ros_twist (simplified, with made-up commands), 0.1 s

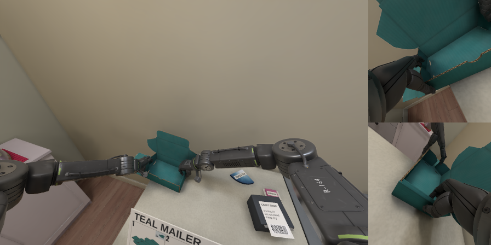R 536 -49 844, 4 5 -100, 56 83 6, 2, tips 13 29 103, 14 48 103, 5 39 52, -8 36 47, -19 35 43. L 566 157 855, 0 0 -100, -96 29 0, 75, tips 4 -22 106, 18 -110 89, 4 -110 92, -11 -111 87, -26 -105 70. Base. Camera 142 -8 1450, 83 -8 -55, -10 -100 0

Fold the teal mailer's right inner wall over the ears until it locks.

right_twist: {linear: {x: -0.003, y: 0.002, z: 0.000}, angular: {x: 0.06, y: -0.04, z: 0.02}}
right_gripper: {position: 0.000}
right_thumb: {thumb_x: 0.000, thumb_y: 0.000, thumb_z: 0.000}
right_index: {index_x: 0.000, index_y: 0.000, index_z: 0.000}
right_middle: {middle_x: 0.000, middle_y: 0.000, middle_z: 0.000}
right_ring: {ring_x: 0.000, ring_y: 0.000, ring_z: 0.000}
right_little: {little_x: 0.000, little_y: 0.000, little_z: 0.000}
left_twist: {linear: {x: 0.000, y: 0.000, z: 0.000}, angular: {x: 0.00, y: 0.00, z: 0.00}}
left_gripper: {position: 0.075}
left_thumb: {thumb_x: 0.000, thumb_y: 0.000, thumb_z: 0.000}
left_index: {index_x: 0.000, index_y: 0.000, index_z: 0.000}
left_middle: {middle_x: 0.000, middle_y: 0.000, middle_z: 0.000}
left_ring: {ring_x: 0.000, ring_y: 0.000, ring_z: 0.000}
left_little: {little_x: 0.000, little_y: 0.000, little_z: 0.000}
cmd_vel: {linear: {x: 0.000, y: 0.000}, angular: {z: 0.00}}
